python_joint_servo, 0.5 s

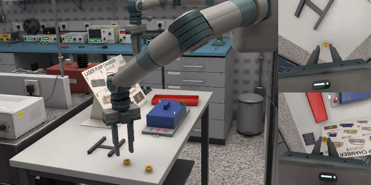R joints 93 45 -95 104 -89 86 -90, 603 -249 270, 1 -1 -100, 51 86 0, 25. L joints 85 62 -118 95 -96 57 -23, 548 462 56, 0 -1 -100, -85 -52 0, 42. Torso joints 872. Base. Camera 282 1595 633, 17 -94 -29, -99 -16 -5
right.servo_j([1.625, 0.785, -1.667, 1.818, -1.560, 1.508, -1.576])
right.gripper.move(0.025)
left.servo_j([1.476, 1.076, -2.062, 1.662, -1.682, 0.997, -0.393])
left.gripper.move(0.042)
torso.move(0.872)
base.move(0.000, 0.000, 0.000)

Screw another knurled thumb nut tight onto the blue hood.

right.servo_j([1.548, 0.618, -1.684, 2.025, -1.645, 1.466, -2.048])
right.gripper.move(0.015)
left.servo_j([1.484, 1.070, -2.081, 1.658, -1.679, 0.983, -0.392])
torso.move(0.875)
